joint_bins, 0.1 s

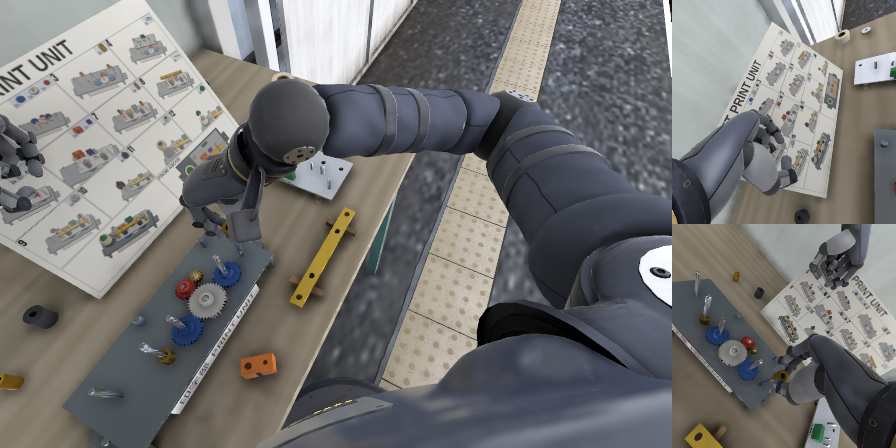R joints 67 32 -67 129 58 -78 33, 410 7 974, 3 1 -100, 55 84 2, 8, tips 14 34 124, 24 57 125, 5 58 125, -10 43 56, -22 42 51. L joints 71 54 -51 124 63 -92 49, 509 200 1052, 0 0 -100, -98 17 0, 11, tips 18 -29 106, 18 -65 108, 7 -44 74, -10 -40 66, -22 -39 60. Torso joints 671. Base. Head -25 57. Camera 125 -29 1369, 49 -23 -84, -42 -91 0

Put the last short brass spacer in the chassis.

124 128 125 127 123 131 127 0 128 128 128 128 128 128 128 128 128 128 128 128 128 128 128 128 128 128 128 128 128 128 28 128 128 128 128 128 128 128 128 128 128 128 128 128 128 128 128 128 128 128 128 128
